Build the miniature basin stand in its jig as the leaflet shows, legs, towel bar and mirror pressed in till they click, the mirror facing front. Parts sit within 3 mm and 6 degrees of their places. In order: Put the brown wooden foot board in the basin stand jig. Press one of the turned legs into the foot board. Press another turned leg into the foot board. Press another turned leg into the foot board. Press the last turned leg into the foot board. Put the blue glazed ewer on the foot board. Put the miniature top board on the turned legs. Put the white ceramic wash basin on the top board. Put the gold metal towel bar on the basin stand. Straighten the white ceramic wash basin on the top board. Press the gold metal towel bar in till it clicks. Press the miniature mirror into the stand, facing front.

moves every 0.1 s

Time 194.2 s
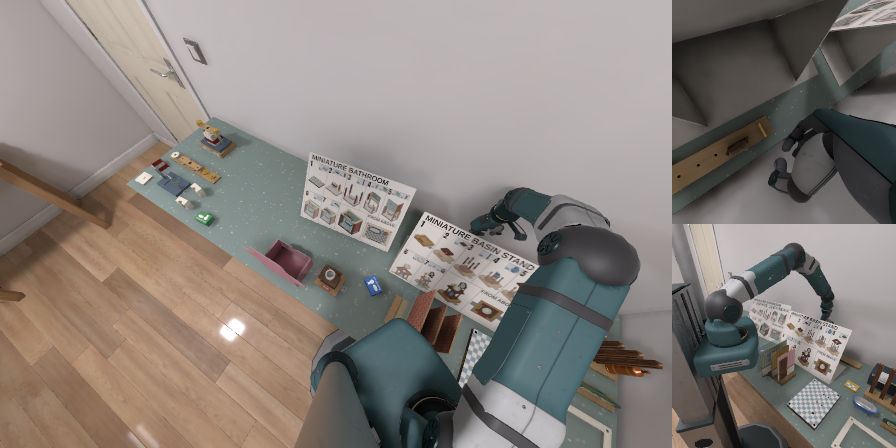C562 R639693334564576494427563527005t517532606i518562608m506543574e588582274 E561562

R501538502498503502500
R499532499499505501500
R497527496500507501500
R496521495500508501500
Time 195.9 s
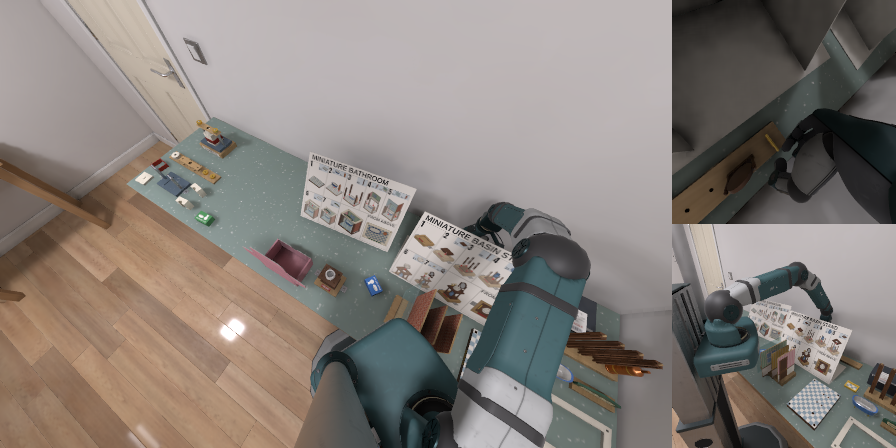C562 R638712333560578483430561536005t517532606i518562608m506543574e591597277 E561562

R499504498499503501500
R498508497499505502500
R497511497498507502500
R497512497498507502500
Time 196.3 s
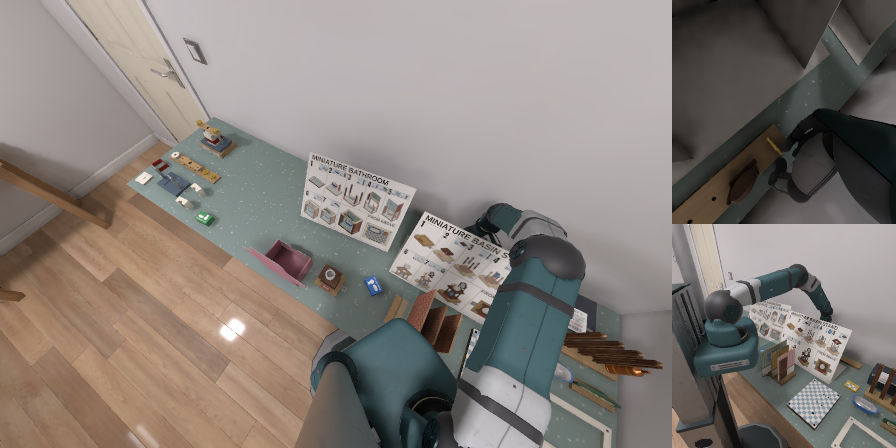C562 R637715332557579478431561540005t517532606i518562608m506543574e591600278 E561562

R498512497498507502500
R498512497498505501500
R499511498499503501500
R501509499500501500500
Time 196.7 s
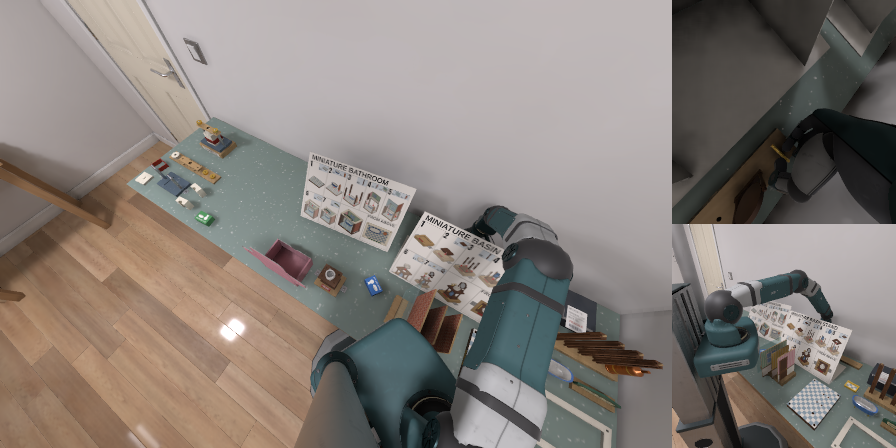C562 R636720330553580472433560543005t517532606i518562608m506543574e591605279 E561562

R501506499
hold
Rt500505500i500497501
Ri500497501
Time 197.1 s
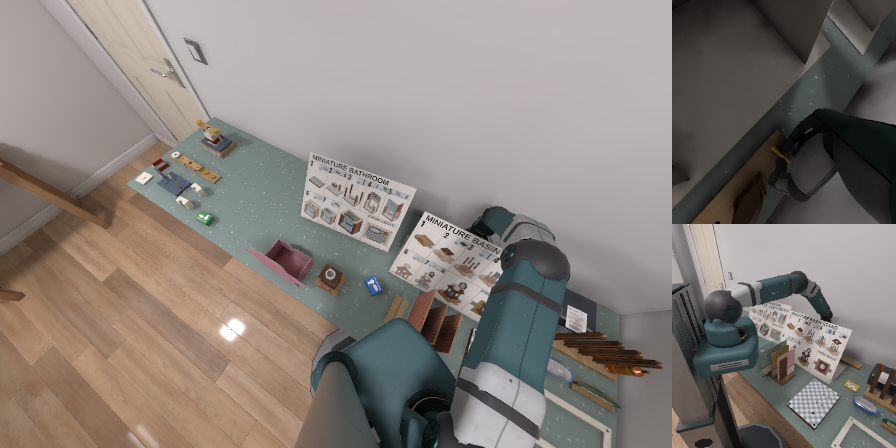C562 R636721331554580472433560544004t517533607i519559607m506543574e592606279 E561562

Ri500497501
Rt500502500i500496501
Rt500497500i500496501
Ri500496500
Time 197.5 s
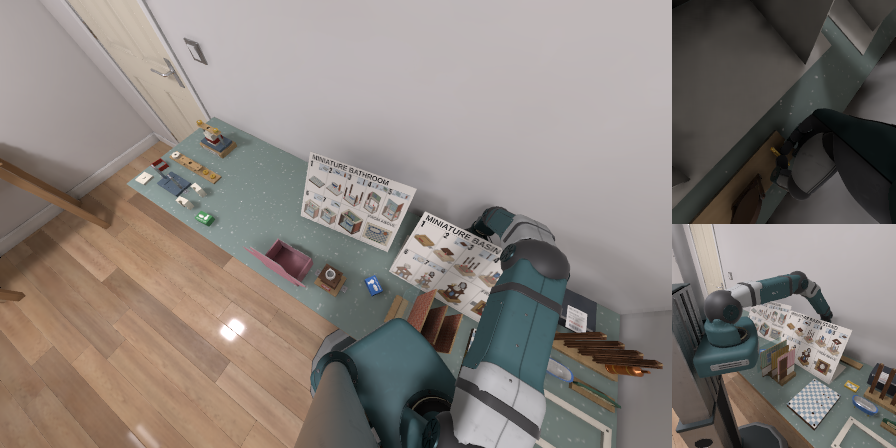C562 R637721331554580472433560543000t517536607i519554608m506543574e592606279 E561562

Rt500500499i500500499
R501501499t500504498i500500498m500500499
Rt501506498i501498499m500500497
hold
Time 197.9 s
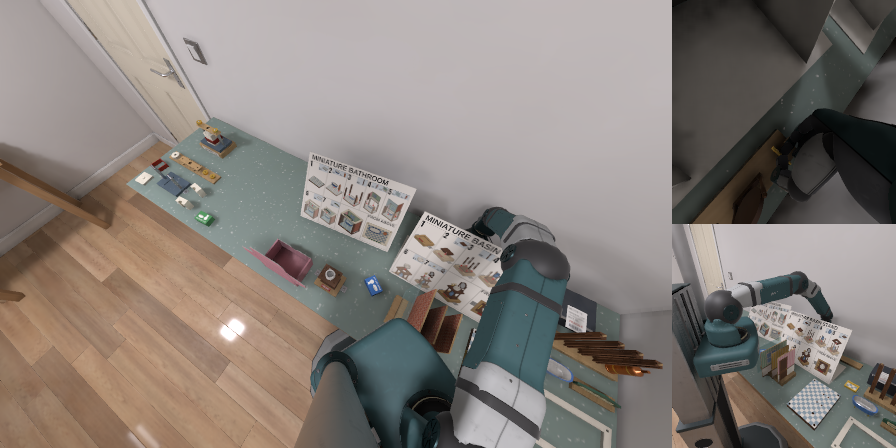C562 R637721330554580472433560543000t517537605i519552606m506543573e592606279 E561562

Ri500498500m500500497
Rm500500497
Rt500502499m500500497
R500499500m500500497
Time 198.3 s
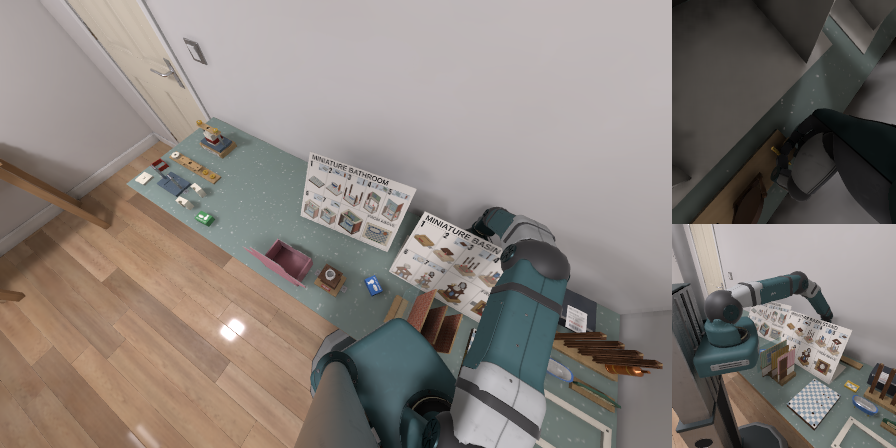C562 R637721330554580472433560543000t518537606i519552606m506544569e592606279 E561562

R501496500
R501493500
R500491499t501504499i501497499m500501499
R500492500i501496498m500501498
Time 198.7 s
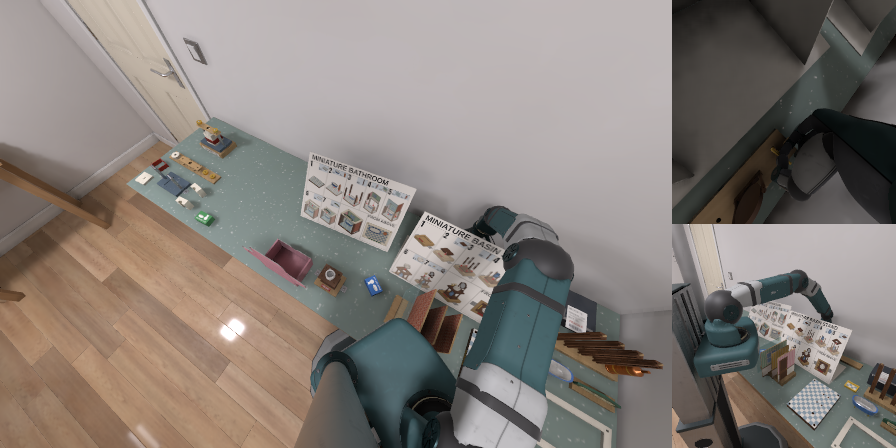C562 R637719330554580472433560543000t518538605i519552607m506544567e592604278 E561562

Rt501505498i501495497m500501498
Rt500505498m500500498
Rm500500498
Ri501494497
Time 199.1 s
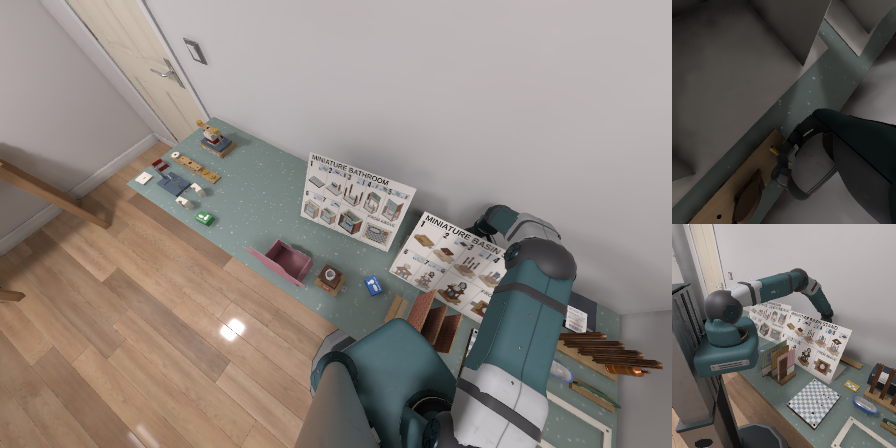C562 R637718330554580472433560543000t518538606i519552607m506545564e592603278 E561562

hold
hold
hold
hold
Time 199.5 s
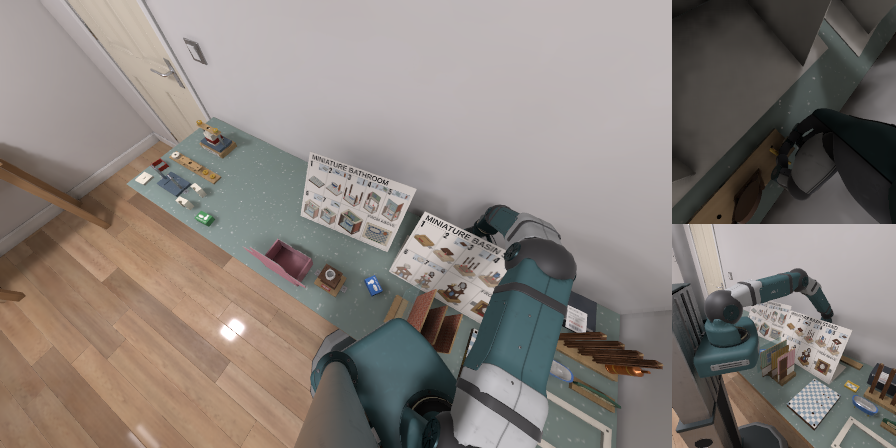C562 R637718330554580472433560543000t518538606i520552608m506545563e592603278 E561562

hold
hold
hold
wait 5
R500500500500502500500
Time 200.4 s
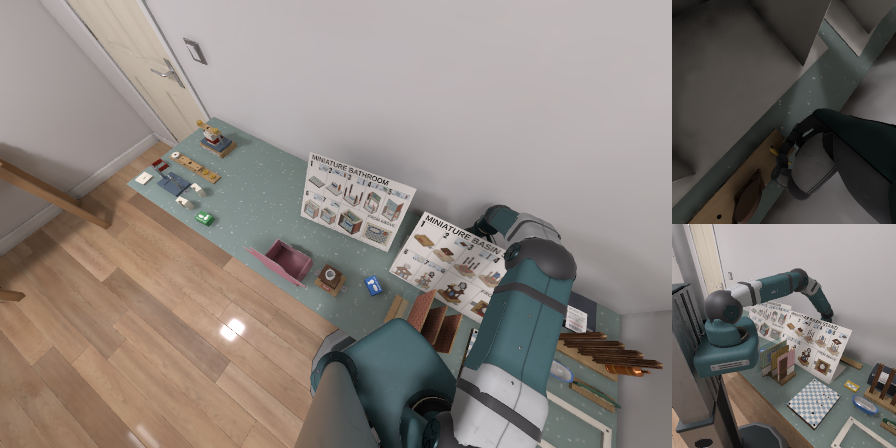C562 R637718330554580472433560544000t518538606i520552608m506545563e592603278 E561562

R499501500500504500500
R499501500500505501500
R499501500499504501500
R499500500499504501500
